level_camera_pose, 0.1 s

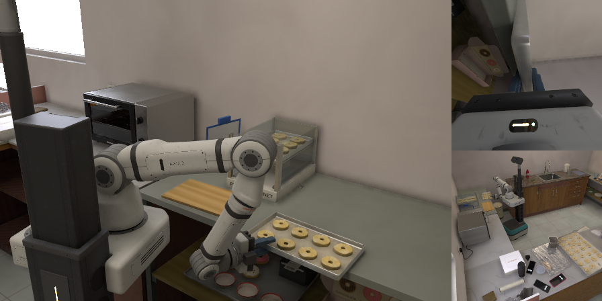R 148 710 1082, 88 0 47, 1 -100 0, 20. Base. Camera 719, 1 35 94, 100 -2 0
R537677520588500547501400500020 B500500500

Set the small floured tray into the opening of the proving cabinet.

R537677520588500547501400499000
